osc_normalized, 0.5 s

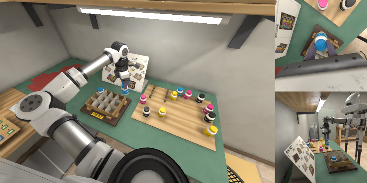R 679 212 203, -1 0 -100, -82 -58 1, 35. Base. Head 14 46. Camera 248 19 623, 68 17 -72, 24 -97 0

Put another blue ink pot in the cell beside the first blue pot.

[-0.104, 0.733, 0.002, 0.000, 0.000, 0.000, 0.47, 0.000, 0.000, 0.000, 0.000, 0.000]
